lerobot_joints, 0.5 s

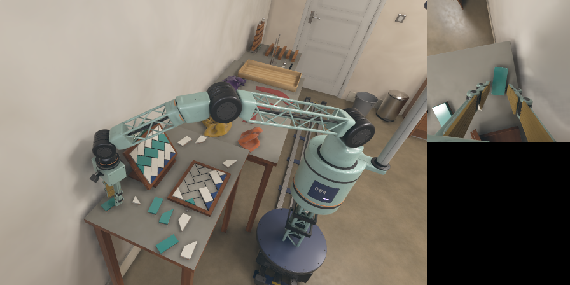R joints 56 72 44 -4 61 -35, 623 -909 41, -3 -6 -100, -32 -94 7, 52. Torso joints 227. Base. Camera 1214 -274 1084, -73 -23 -65, -38 92 10
{"j1.pos": 55.9, "j2.pos": 72.3, "j3.pos": 44.5, "j4.pos": -3.6, "j5.pos": 61.2, "j6.pos": -35.2, "grip.pos": 30, "t1.pos": 226.9, "forward.pos": 0.0, "left.pos": 0.0, "turn_left.pos": 0.0}

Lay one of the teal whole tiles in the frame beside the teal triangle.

{"j1.pos": 55.9, "j2.pos": 72.6, "j3.pos": 45.2, "j4.pos": -3.8, "j5.pos": 59.7, "j6.pos": -35.1, "grip.pos": 30, "t1.pos": 226.9, "forward.pos": 0.0, "left.pos": 0.0, "turn_left.pos": 0.0}
